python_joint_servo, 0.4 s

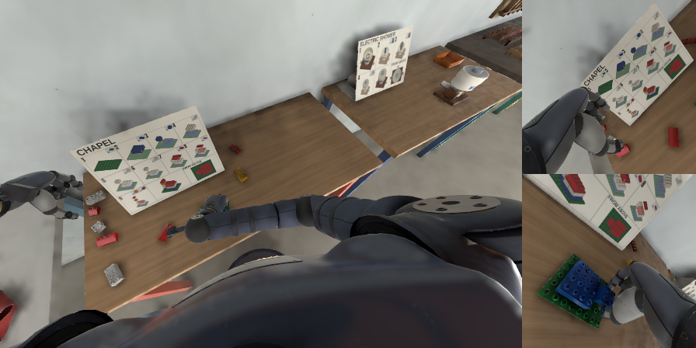R joints 27 -1 -83 92 -12 -105 79, 364 68 41, -2 -22 -98, 99 -10 1, 15, tips 15 27 124, 15 68 125, 6 45 63, -10 42 56, -22 42 51. L joints -3 48 25 135 54 -98 19, 399 372 300, -2 -1 -100, -100 1 2, 39, tips 15 -9 125, 15 -84 125, 6 -43 75, -10 -40 66, -21 -39 59. Torso joints 812. Base. Head -17 60. Camera 114 -20 706, 48 -15 -87, -29 -96 0
right.servo_j([0.477, -0.010, -1.443, 1.607, -0.201, -1.830, 1.381])
right.gripper.move(0.015)
right.move_thumb(0.015, 0.027, 0.124)
right.move_index(0.015, 0.068, 0.125)
right.move_middle(0.006, 0.045, 0.063)
right.move_ring(-0.010, 0.042, 0.056)
right.move_little(-0.022, 0.042, 0.051)
left.servo_j([-0.053, 0.844, 0.435, 2.357, 0.936, -1.707, 0.340])
left.gripper.move(0.039)
left.move_thumb(0.015, -0.009, 0.125)
left.move_index(0.015, -0.084, 0.125)
left.move_middle(0.006, -0.043, 0.075)
left.move_ring(-0.010, -0.040, 0.066)
left.move_little(-0.021, -0.039, 0.059)
torso.move(0.812)
base.move(0.000, 0.000, 0.000)
head.move(-0.299, 1.049)

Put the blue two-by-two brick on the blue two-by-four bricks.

right.servo_j([0.467, -0.013, -1.446, 1.570, -0.209, -1.796, 1.392])
right.gripper.move(0.000)
right.move_thumb(0.016, 0.043, 0.119)
right.move_index(0.017, 0.052, 0.120)
right.move_ring(-0.010, 0.042, 0.057)
right.move_little(-0.021, 0.042, 0.051)
left.move_thumb(0.015, -0.009, 0.124)
head.move(-0.296, 1.048)
